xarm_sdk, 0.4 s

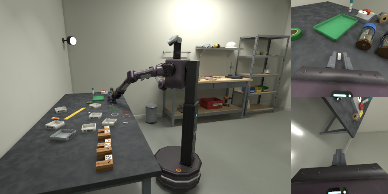R 652 -330 1048, 68 10 -73, 73 -3 68, 0. L 790 186 869, 84 -20 -50, -23 -97 0, 19. Base. Camera -453 1518 1359, 48 -84 -25, -87 -49 0
right.set_servo_cartesian([651.9, -329.9, 1048.2, 136.9, -5.5, 92.5])
right.set_gripper_position(0)
left.set_servo_cartesian([790.3, 186.2, 869.2, 179.8, -59.8, -12.8])
left.set_gripper_position(147)
base.move(0.0, 0.0, 0.0)

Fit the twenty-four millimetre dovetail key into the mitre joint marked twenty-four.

right.set_servo_cartesian([651.8, -330.0, 1048.1, 136.9, -5.4, 92.5])
left.set_servo_cartesian([789.9, 186.3, 864.4, 179.9, -59.9, -12.9])
left.set_gripper_position(0)
base.move(0.0, -0.1, 0.0)
